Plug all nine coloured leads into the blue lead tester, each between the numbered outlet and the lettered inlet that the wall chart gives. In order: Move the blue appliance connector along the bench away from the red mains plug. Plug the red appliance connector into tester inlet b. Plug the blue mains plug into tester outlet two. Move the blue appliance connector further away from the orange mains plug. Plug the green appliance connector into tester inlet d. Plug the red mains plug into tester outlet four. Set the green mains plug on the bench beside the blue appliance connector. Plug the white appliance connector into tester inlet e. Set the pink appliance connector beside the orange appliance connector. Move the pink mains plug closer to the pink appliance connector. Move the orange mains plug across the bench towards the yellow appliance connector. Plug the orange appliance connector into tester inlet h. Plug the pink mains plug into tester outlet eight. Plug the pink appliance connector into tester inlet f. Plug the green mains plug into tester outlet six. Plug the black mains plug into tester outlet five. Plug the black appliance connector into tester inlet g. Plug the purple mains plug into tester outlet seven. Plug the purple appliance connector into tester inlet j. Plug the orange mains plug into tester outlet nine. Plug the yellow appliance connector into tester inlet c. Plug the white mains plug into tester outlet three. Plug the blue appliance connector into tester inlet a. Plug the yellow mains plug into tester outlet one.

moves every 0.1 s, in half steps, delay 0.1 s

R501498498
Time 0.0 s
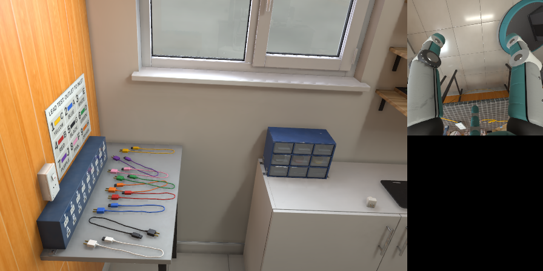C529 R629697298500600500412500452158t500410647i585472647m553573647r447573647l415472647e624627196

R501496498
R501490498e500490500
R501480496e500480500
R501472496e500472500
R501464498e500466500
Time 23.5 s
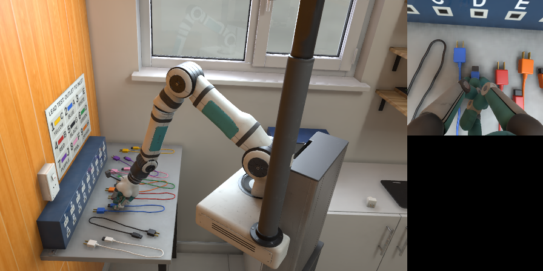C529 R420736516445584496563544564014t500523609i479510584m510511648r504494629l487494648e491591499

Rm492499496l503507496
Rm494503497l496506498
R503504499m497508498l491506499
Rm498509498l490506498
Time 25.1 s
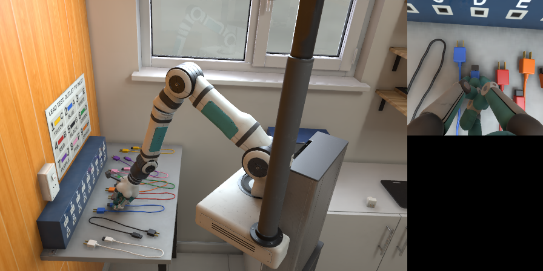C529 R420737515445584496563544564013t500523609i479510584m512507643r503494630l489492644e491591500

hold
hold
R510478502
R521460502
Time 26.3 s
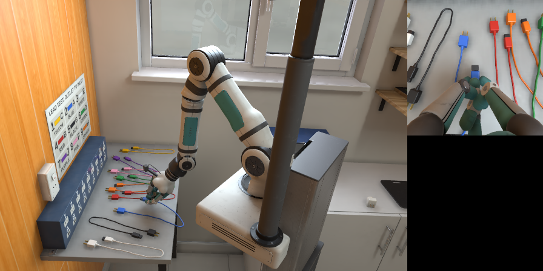C529 R457728516438579498564551558014t500523610i479510584m512507644r504493629l489492644e507579506

R527526502
R511524500
R504518500
R503512499
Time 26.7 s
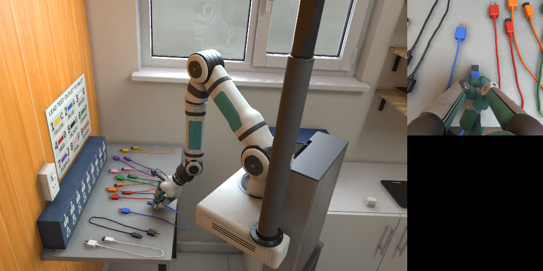C529 R462734516438579498564552557014t500523609i479510584m512507644r504494630l489492644e507583512

hold
hold
hold
hold
Rm506509500l490497500
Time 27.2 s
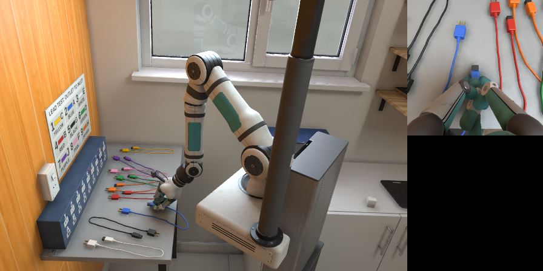C529 R462735516438579498564552557014t500523609i479510584m512507644r503494630l489492644e506584513

hold
Rm507508499l490497499
Rm506510499l489497499
Rm502508502l492500502
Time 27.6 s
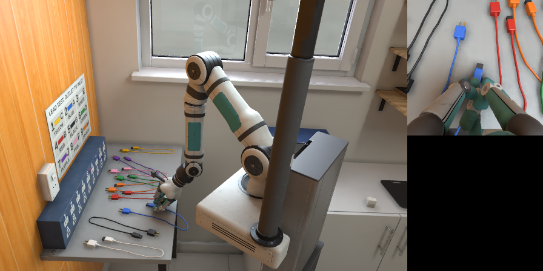C529 R462735516438579498564552557019t500523610i479510584m517515643r504494629l481490643e506584513

Rm499505503l496501503
Rm497501503l499502503
Rl501502502
Rm498499501
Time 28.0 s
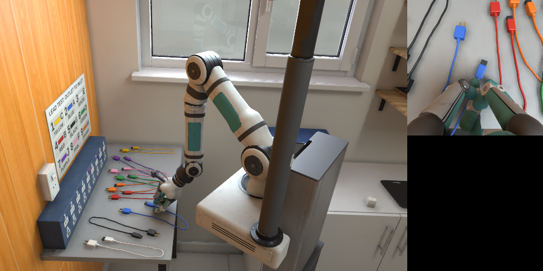C529 R462735516438579498564552557024t500523611i479510583m518522646r504493629l474490646e506584513

Ri501497510
hold
hold
R506484500
R509464504
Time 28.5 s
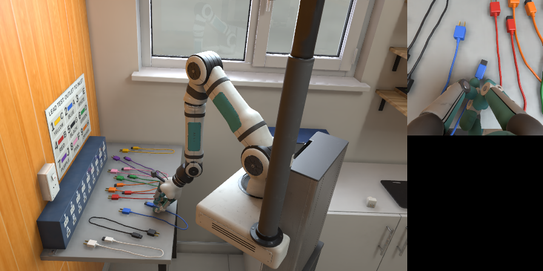C529 R462735516438579498564552557022t500523610i479510584m516521647r504493629l475491647e506584513

R502440511
R488424521
R463426535503498499500
R443440549503496497500
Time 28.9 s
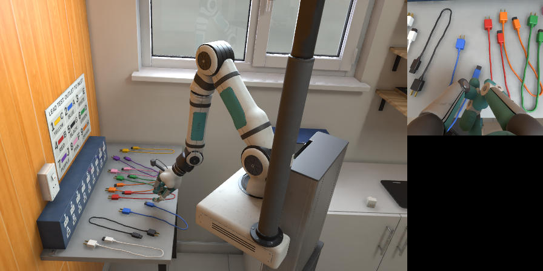C529 R460721520438579498564551558022t500523611i479510583m516521647r504493629l475491647e514574507

R428464558501496496500
R422486562501498496500
R430510554501498498500
R441528541503498499500
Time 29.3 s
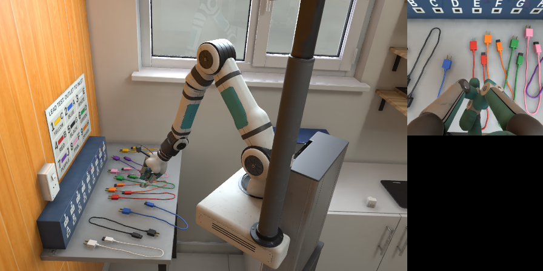C529 R444715533441580498564549560022t500523609i479510584m516521647r504493629l475491647e515572504

R465536523
R487534506
R498520499
hold
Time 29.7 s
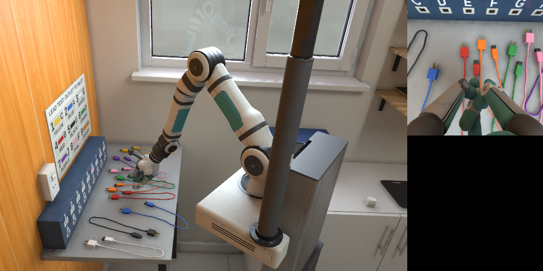C529 R437723537441581498563548561022t500523610i478510583m516521647r504493629l475491647e508580509

R503498499
hold
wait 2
Rm493492500l510504500
hold
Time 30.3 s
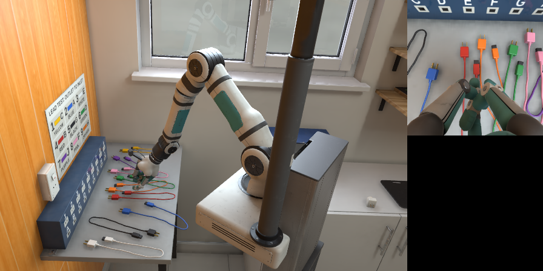C529 R437723537441581498563548561022t500523609i479510584m516521647r504493629l475491647e507581509

Rm493491500l510504500
Rm494492499l510503499
Rm496494500
hold
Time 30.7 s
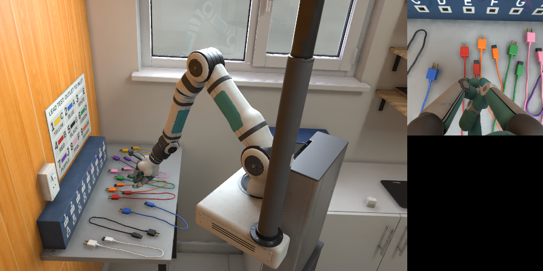C529 R437723537441581498563548561014t500523610i478510583m508512647r504493629l486496647e507581509

hold
hold
hold
R486502499500498500500
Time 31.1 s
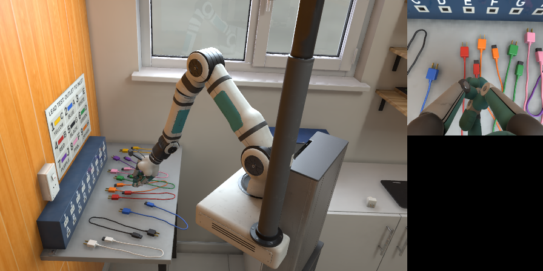C529 R437723537441581498563548561011t500523610i479510583m506508647r504493629l491497646e507581509

R467504498
R451506498500498496500
R445510498500498494500
R448518497500498496500
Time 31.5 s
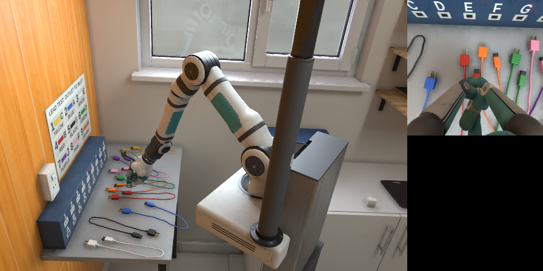C529 R428725537443582497563546562011t500523609i479510584m506508647r503493630l491497646e504583508

R458528499500498496500
R477536500
R494538500501500498500
R502530501
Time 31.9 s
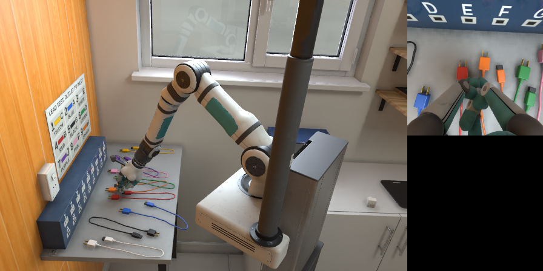C529 R420732536446584496564544562011t500523610i478510583m506508647r504493629l491497646e497590509

R502518501
hold
R503500499
hold
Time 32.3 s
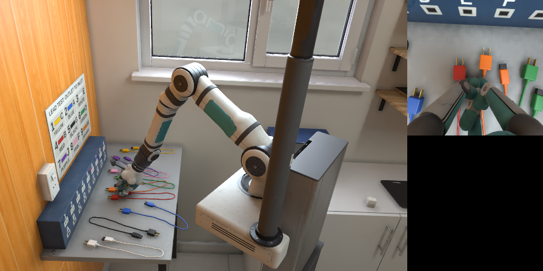C529 R420736536446584497564544563011t500523609i478510584m506508647r504493629l491497646e495594510

hold
hold
Rm506509500l490497500
Rm506509501
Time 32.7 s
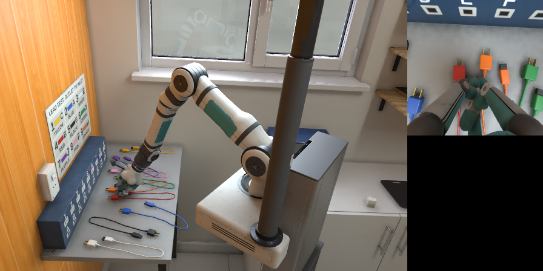C529 R420736536446584497564544563011t500523609i479510584m506508647r504493629l491497646e495594510

Rm505507500
Rm504506500
Rm504507500
Rm502503500
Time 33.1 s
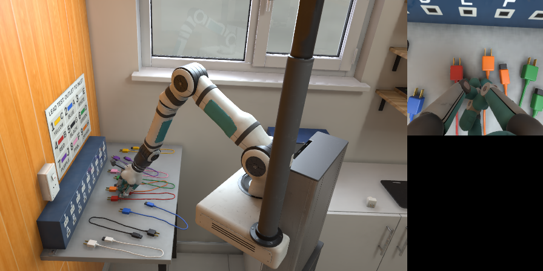C529 R420736536446584497564544563018t500523609i478510584m512516646r504493629l482494646e495594510

Rm500501501l498499501
Rm498499502l498499502
Rl497499502
Rm497499502l497499502
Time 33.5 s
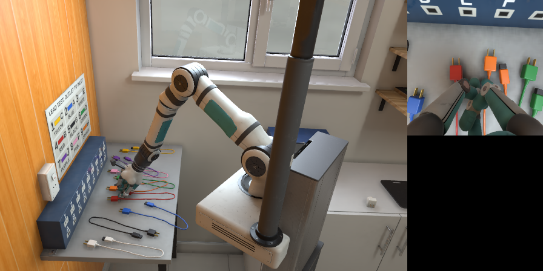C529 R420736536446584497564544563018t500523610i478510583m512516647r504493629l481493647e495594510

hold
Rm498501500l497500501
R503502499m499503499l498501500
Rm501507499l499502499
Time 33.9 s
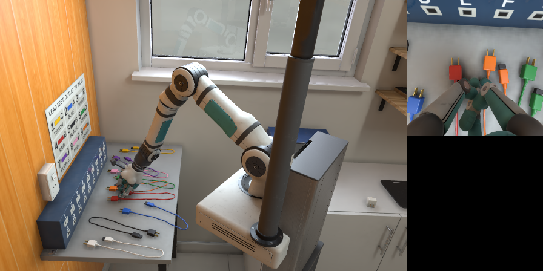C529 R420736536446584497564544563017t500523609i478510583m511514648r504493629l480493647e495594510

R506500502m503509499l499502498
R509498504
R518496505m501499502l500500501
R525498503m500494502
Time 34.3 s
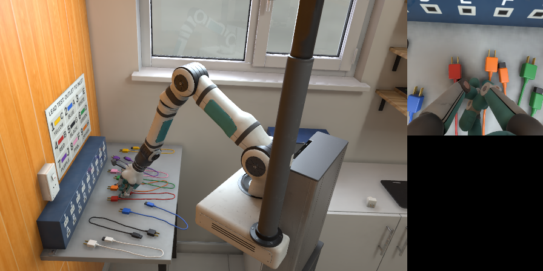C529 R421736537446584497564544563021t500523610i478510583m513520646r504493629l480495645e495594510

R527498502m497489500l501499501
R519498501m496491500
Rm498500500
Rm500505500
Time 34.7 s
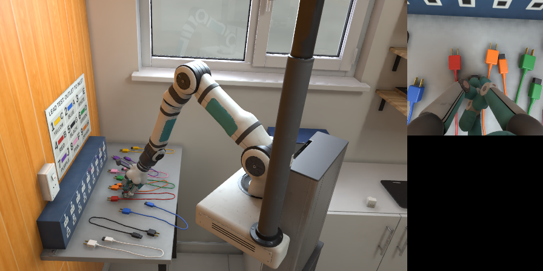C529 R426736537446584497564544563015t500523610i478509583m511510647r504493629l480494647e497592511

hold
R504498500
R508498501
R513498501
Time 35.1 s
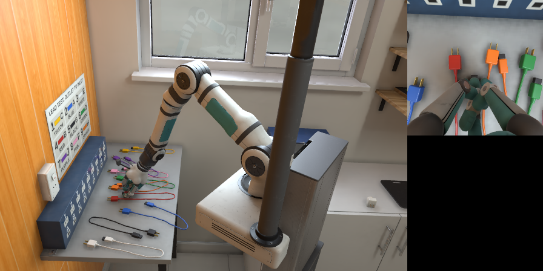C529 R426736537446584497564544563017t500523609i478510583m511515647r504493629l480494647e497592511

R519498501
R523498500
hold
R506498500
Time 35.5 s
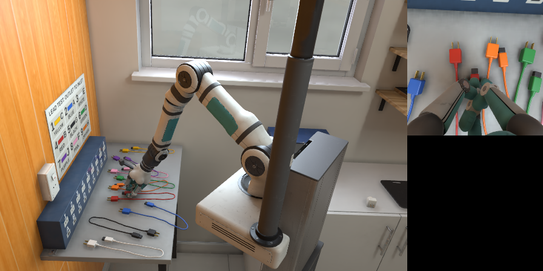C529 R429736537446584497564544563018t500523610i478509583m511516647r504493629l480494647e498591512

hold
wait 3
R504498500
hold
hold
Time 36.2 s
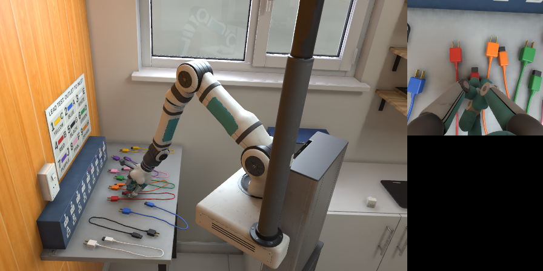C529 R430736537446584497564544563018t500523610i478509583m511516647r504493629l480494647e498591512

Rm499499499l502501500
Rm489486493l516505494
Rm487482487l521507487
Rm488483486l520506486
Rm486484486l519509486
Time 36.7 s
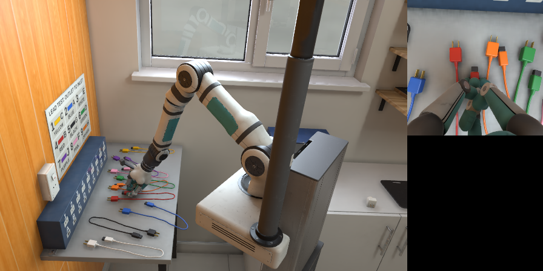C529 R430736537446584497564544563014t500523609i478509583m509510645r504493629l486494645e499591512

Rm485487487l517511488
Rm484488488
hold
hold
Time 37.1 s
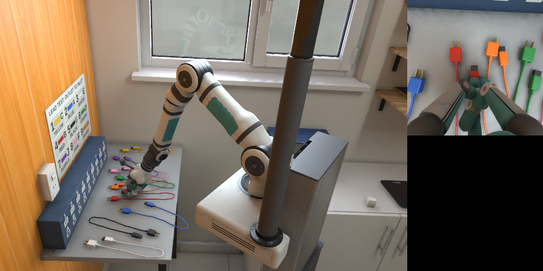C529 R430736537446584497564544563013t500523609i478509583m510508644r504493629l488492644e499591512

hold
R509478499
R513452499
R513424494503502499500
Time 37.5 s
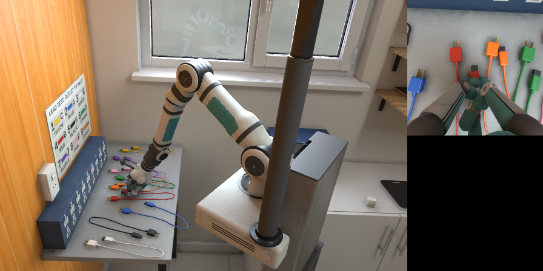C529 R430734537446584497564544563013t500524609i478510583m510508644r504493629l488492644e499590511

R509404488505504498500
R502392484510506497500
R496392481511506498500
R493392478513506499500
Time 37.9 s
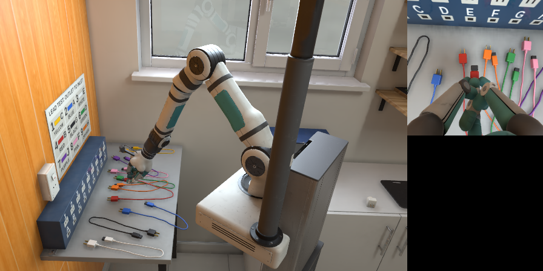C529 R431714535447585502567540562013t500523608i478510583m510508644r504493629l488492644e509575502

R490394475514506501500
R485400462516506504500
R480412447517504507500
R473436432514500508500
